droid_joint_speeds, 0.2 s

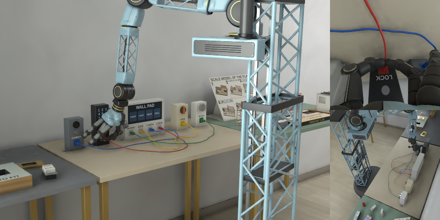R joints -15 77 6 100 21 -21 -86, 695 220 37, 38 8 -92, 14 98 14, 0, tips 0 -12 158, 30 118 162, 0 10 161, -30 120 161. Torso joints 782. Base. Camera -910 1799 638, 60 -77 -20, -79 -62 1

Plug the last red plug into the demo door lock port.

[0.00, 0.00, 0.00, 0.01, 0.00, -0.01, 0.00, 1.00, 0.000, 0.000, 0.000, 0.000, 0.000, 0.000, 0.000, -0.006, -0.001, 0.000, -0.007, 0.006, 0.000, 0.000, 0.000, 0.00]
